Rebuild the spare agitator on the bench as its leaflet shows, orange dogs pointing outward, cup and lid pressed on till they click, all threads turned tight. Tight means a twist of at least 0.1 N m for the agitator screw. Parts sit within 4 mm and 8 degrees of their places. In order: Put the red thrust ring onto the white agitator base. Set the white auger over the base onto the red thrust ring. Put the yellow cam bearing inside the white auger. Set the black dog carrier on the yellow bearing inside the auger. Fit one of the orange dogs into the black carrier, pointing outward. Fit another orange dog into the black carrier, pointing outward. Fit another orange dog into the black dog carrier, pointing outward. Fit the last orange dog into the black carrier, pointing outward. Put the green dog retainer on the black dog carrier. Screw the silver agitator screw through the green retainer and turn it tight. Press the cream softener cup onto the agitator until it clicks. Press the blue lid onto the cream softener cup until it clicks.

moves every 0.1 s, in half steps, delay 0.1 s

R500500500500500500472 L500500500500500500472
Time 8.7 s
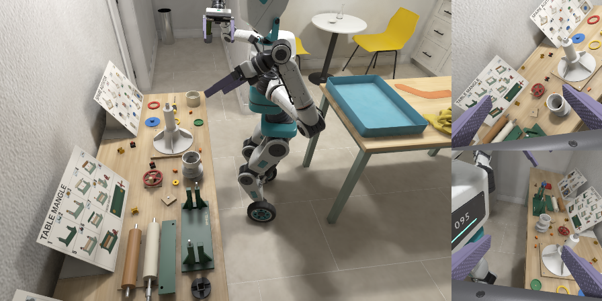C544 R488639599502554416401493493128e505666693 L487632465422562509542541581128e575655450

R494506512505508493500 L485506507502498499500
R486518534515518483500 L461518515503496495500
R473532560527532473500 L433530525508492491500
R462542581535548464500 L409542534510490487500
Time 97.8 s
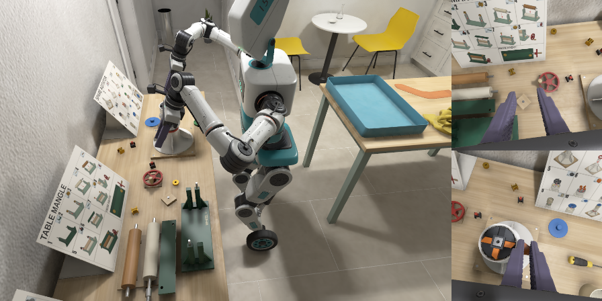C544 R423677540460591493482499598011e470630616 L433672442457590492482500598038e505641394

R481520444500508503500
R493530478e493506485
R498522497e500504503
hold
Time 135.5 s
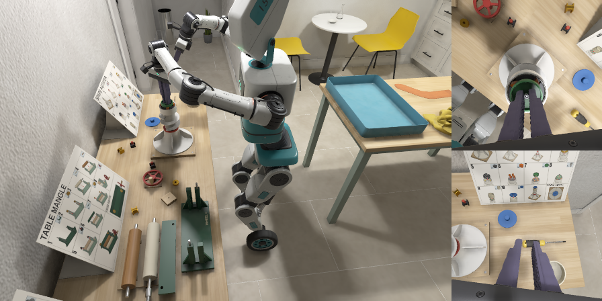C544 R426672593456590504510500600019e497637648 L426685528500600500423500564010e467630466

L501500502500618500500
L501500502500618500500
L501500502500618500500
L501500502502618499500
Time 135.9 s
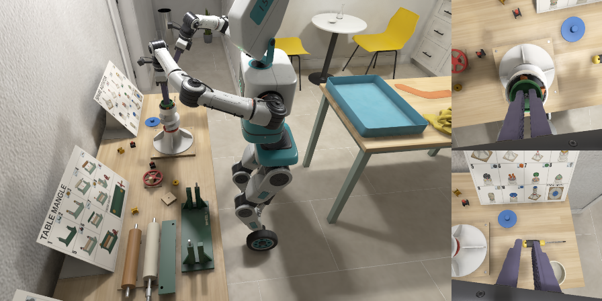C544 R426672593456590504510500600019e497637648 L426685528500600500502500600010e466632466

L501500502502618499500
L501500502500618500500
L502500503500618500500
L502500503502616499500
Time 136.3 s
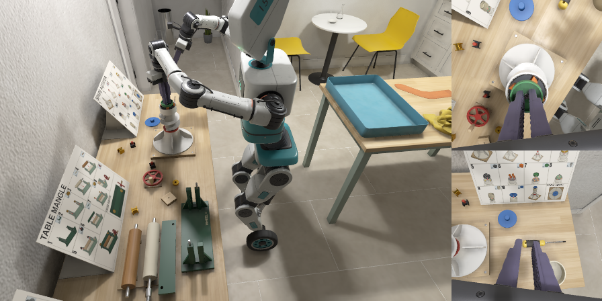C544 R426672593456590504510500600019e497637648 L426685528500600500580500561010e466634466

L502500503502616499500
L502500503502618499500
L502500503502618499500
L502500503502618499500
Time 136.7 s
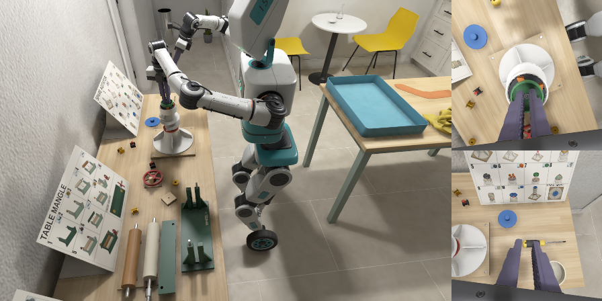C544 R426672593456590504510500600019e497637648 L426685528500600500597500476010e465635466

L502500503502618499500
L502500503500618500500
L502500503500618500500
L504500502502618499500
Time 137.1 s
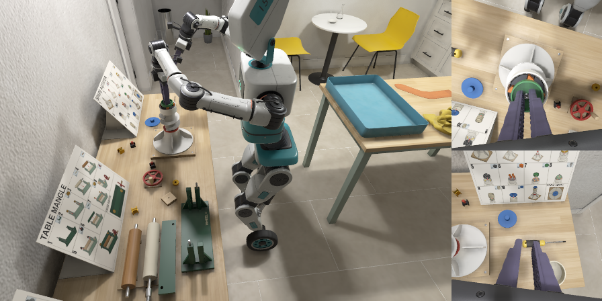C544 R426672593456590504510500600019e497637648 L426686528500600500542500409010e465636467

L504500502502618499500
L504500502499618498500
L504500502499616498500
L504500502502606499500
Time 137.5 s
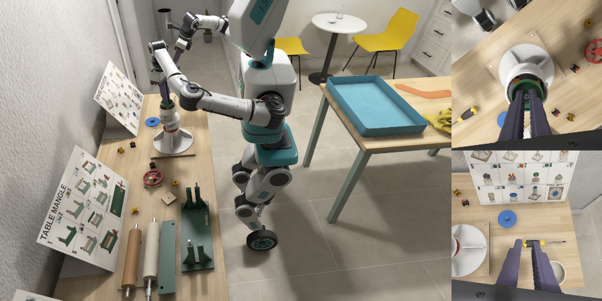C544 R426672593456590504510500600019e497637648 L426686528500600500446500416010e465637467

L504500502502564499500
hold
hold
L500500500500500500500
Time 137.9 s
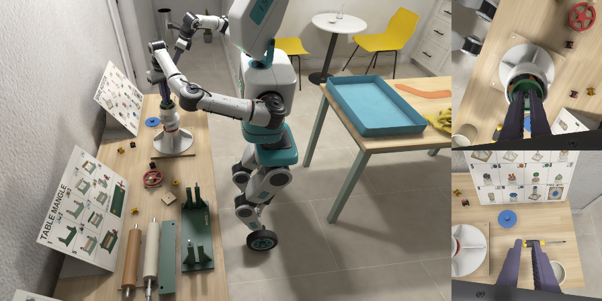C544 R426672593456590504510500600019e497637648 L426686528500600500424500435010e465637467

hold
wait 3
L500500500500500500510
L500500500500500500507
hold
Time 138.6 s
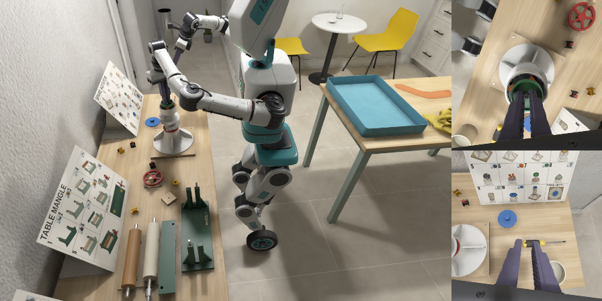C544 R426672593456590504510500600019e497637648 L426686528500600500424500435010e465637467

hold
hold
L500500500
L500500500500476500500
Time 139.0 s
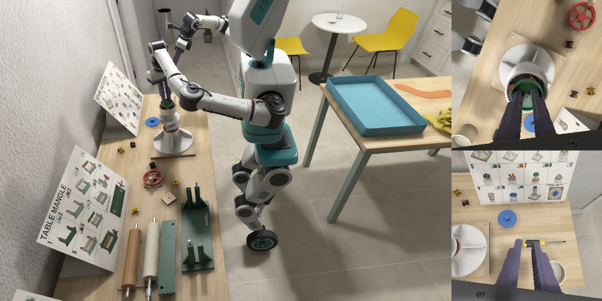C544 R426672593456590504510500600019e497637648 L426686528500600500424500435017e465637467

L503500500500430500500
L503500500500396500500
L500500500500384500500
L500500500500382500500
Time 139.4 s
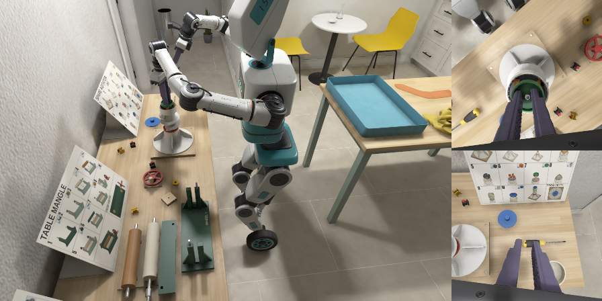C544 R426672593456590504510500600019e497637648 L426686528500600500472500404017e465637466

L501500502502384499500
L501500502502384499500
L499500498500382500500
L500500500500382500500
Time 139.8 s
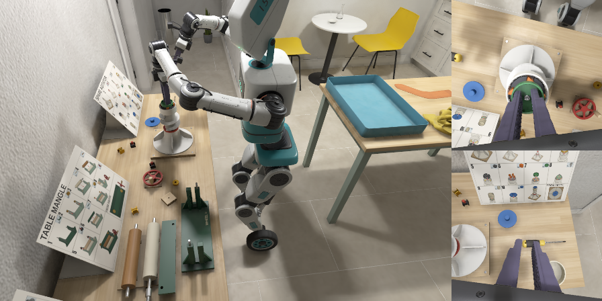C544 R426672593456590504510500600019e497637648 L427686528500600500566500425017e465636466

L500500500500382500500
L500500500500384500500
L500500500500384500500
L500500500500382500500
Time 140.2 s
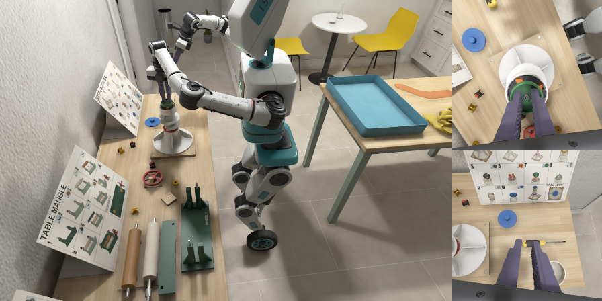C544 R426672593456590504510500600019e497637648 L427686528500600500600500493017e465635466

L500500500500382500500
L500500500500384500500
L500498500500384500500
L500498500500382500500
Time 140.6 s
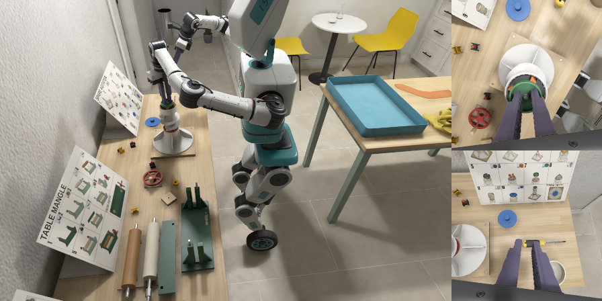C544 R426672593456590504510500600019e497637648 L427686528500600500568500574017e466634466

L500500500500382500500
L500502500500382500500
L500500500500384500500
L500500500500384500500
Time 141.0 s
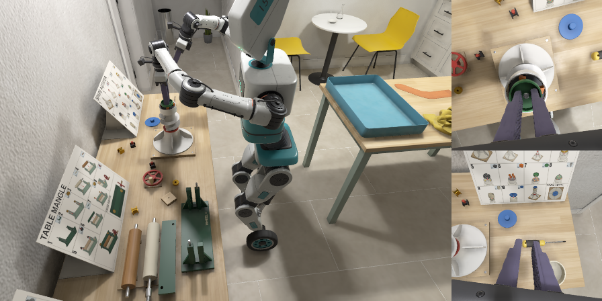C544 R426672593456590504510500600019e497637648 L427686528500600500484500599017e466632466

L500500500500382500500
L500500500500382500500
L500500500500384500500
L500500500499384498500
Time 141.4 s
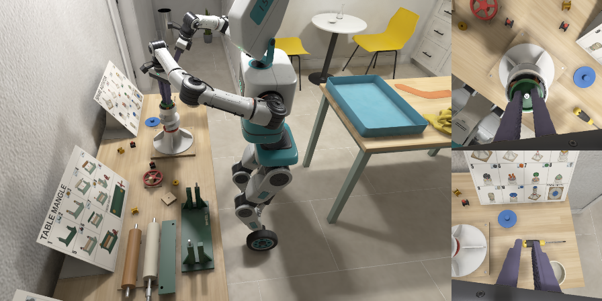C544 R426672593456590504510500600019e497637648 L426686528500600500413500549017e467631466

L500500500499382498500
L501500502500404500500
L500500500500452500500
hold
